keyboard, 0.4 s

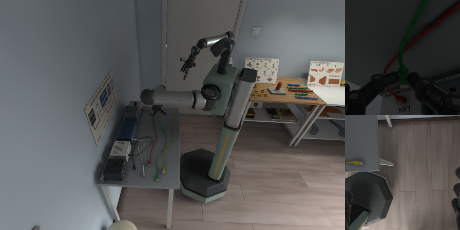R 141 707 1474, -32 95 0, -1 0 100, 126, tips 0 -75 145, 23 74 147, 0 74 147, -23 74 147. L -120 947 1176, -35 89 28, -65 -2 -76, 8, tips 0 15 145, 23 -80 145, 0 -12 146, -23 -78 145. Base. Camera 1016, 3 63 78, 100 -5 0

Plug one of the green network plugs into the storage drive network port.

L> a26 f1 s14 q16 x8 thumb 0 1 0 middle 0 -1 1
